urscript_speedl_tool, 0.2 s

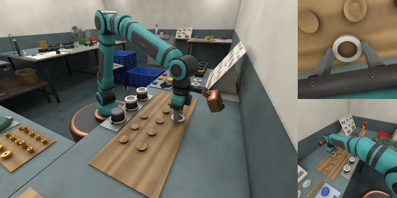R 124 375 499, 0 100 0, 45 0 89, 59. Camera 391, -1 49 87, 100 2 0

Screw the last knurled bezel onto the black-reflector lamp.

speedl(in_tool([0.055, -0.029, -0.102, 0.00, 0.01, -0.78]), a=5)
rq_move(138)
